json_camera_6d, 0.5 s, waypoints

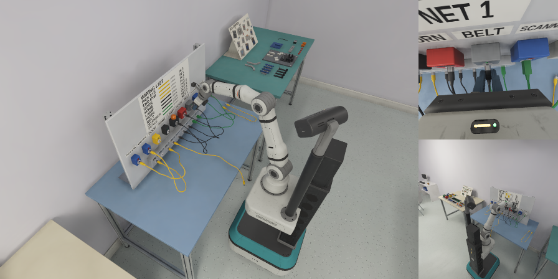R -91 -209 1640, -41 45 80, 49 -63 60, 13. Base. Camera 1254, 0 -69 -72
{"arm": {"position": [-0.091, -0.209, 1.640], "rotation": [-0.770, -0.637, -0.035, 0.493, -0.629, 0.602], "gripper": 0.013}, "base": [0.000, 0.000, 0.000]}

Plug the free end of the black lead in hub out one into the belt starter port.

{"arm": {"position": [-0.096, -0.211, 1.642], "rotation": [-0.771, -0.636, -0.031, 0.493, -0.628, 0.602], "gripper": 0.000}, "base": [0.000, 0.000, 0.000]}
